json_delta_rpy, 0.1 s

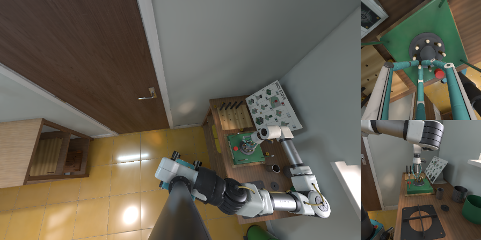R 433 -384 111, 0 0 -100, -86 51 0, 8, tips 0 -13 199, 8 4 199, -9 5 199. Base. Camera 32 11 1137, 34 15 -93, 39 -92 -1

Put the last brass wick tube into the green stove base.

{"arm": {"grip": 0.07, "index": {"index_x": 2.1, "index_y": 1.1, "index_z": 0.1}, "middle": {"middle_x": -1.1, "middle_y": 0.7, "middle_z": 0.1}}}
